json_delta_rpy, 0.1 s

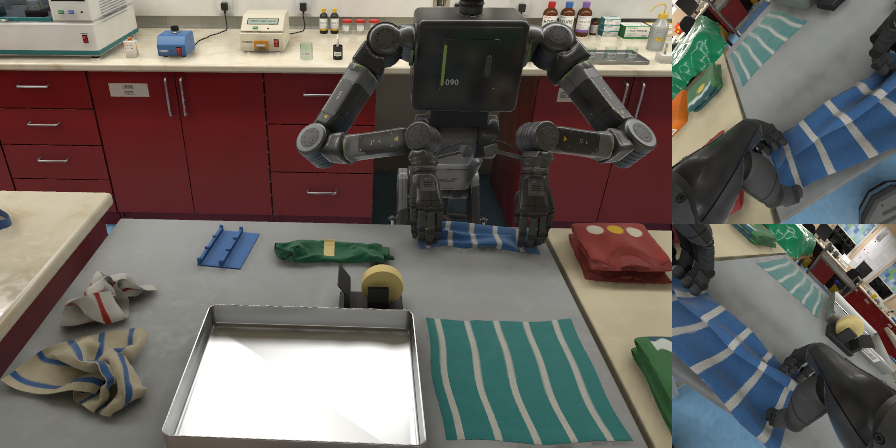R 432 -111 815, 0 0 -100, 100 8 0, 58, tips 15 10 124, 21 80 125, 4 86 125, -12 77 121, -27 80 109. L 435 100 824, -19 1 -98, -98 5 19, 63, tips 15 -8 124, 21 -86 125, 4 -86 125, -13 -85 122, -27 -85 110. Base. Camera 1604 -273 1520, -86 -5 -51, -5 100 0

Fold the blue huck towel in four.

{"right": {"grip": 0.58}, "left": {"position": {"x": 1.1, "y": 0.1, "z": 0.6}, "rotation": {"roll": 0.3, "pitch": 1.0, "yaw": 0.1}, "grip": 0.59, "thumb": {"thumb_x": 0.4, "thumb_y": -3.6, "thumb_z": 0.0}, "index": {"index_x": 0.0, "index_y": 1.5, "index_z": 0.0}, "ring": {"ring_x": 0.0, "ring_y": 5.7, "ring_z": 0.0}, "little": {"little_x": 0.2, "little_y": 5.0, "little_z": 0.3}}}
